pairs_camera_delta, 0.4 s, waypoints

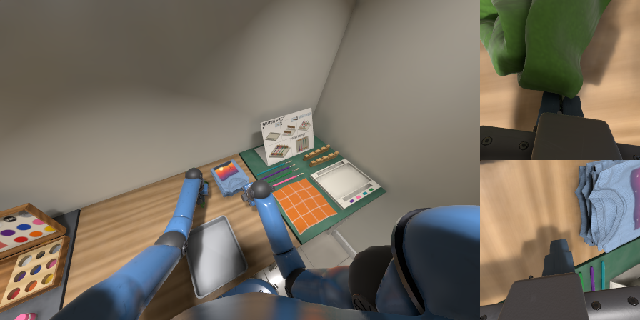R 34 187 809, -19 34 92, -42 -88 23, 0. L -218 225 918, 0 67 74, 100 -6 6, 7. Base. Camera 845, 0 -68 -74

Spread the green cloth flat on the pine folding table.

R: position x=+0 y=+0 z=+0 | L: position x=+0 y=-1 z=+0 grip=-7 | base forward=+0 left=+0 turn_left=+0.0
